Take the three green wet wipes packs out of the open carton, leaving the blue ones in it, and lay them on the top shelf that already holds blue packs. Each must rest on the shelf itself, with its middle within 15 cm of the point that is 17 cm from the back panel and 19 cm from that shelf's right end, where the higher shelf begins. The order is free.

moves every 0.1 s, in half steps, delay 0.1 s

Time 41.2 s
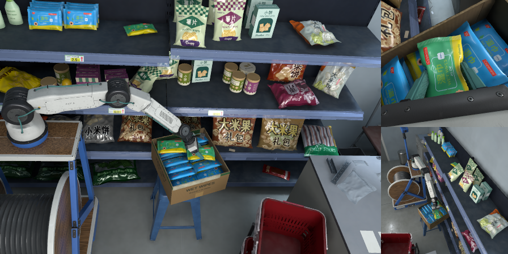C545 R557870575559581503511496401066

R496436500
R491424499
R487422499
R487436499
R488456500500500500500
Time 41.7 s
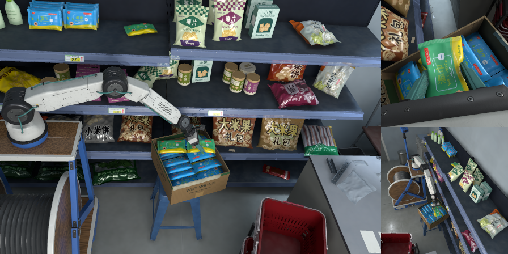C545 R554850575559580503511496401066

R493478500
hold
hold
hold
hold
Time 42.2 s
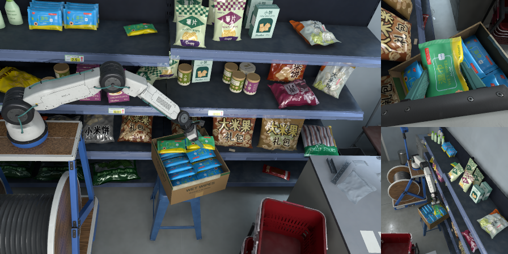C545 R553847575559581503511496401066

hold
hold
hold
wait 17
R494482499
R489464498500498500500
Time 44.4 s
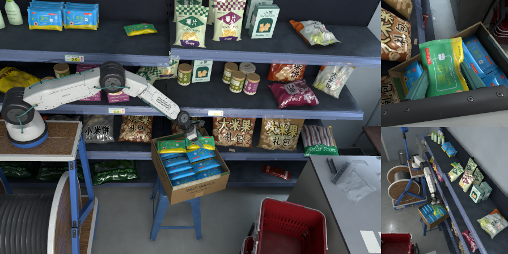C545 R553847575559581503511496401066

R484440500
R478426498499498502500
R473408498
R472404497
R471400499498498499500
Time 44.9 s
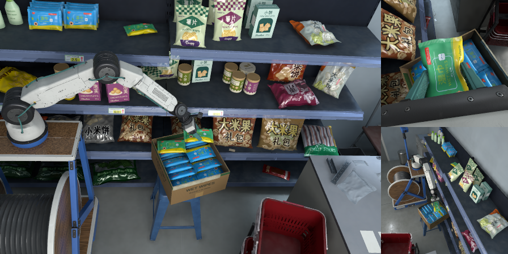C545 R547828574559581504512496401066

R471400499
R471398499
R472400497498498499500
R470400496
R472400497498498499500
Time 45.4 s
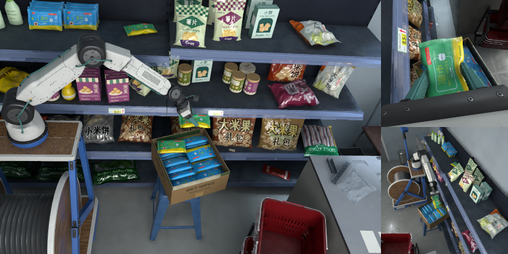C545 R539800573560580504514494401066

R472398497497498498500
R472398497498500496500
R472398497498500496500
R472400497497498498500
R472400497495498497500
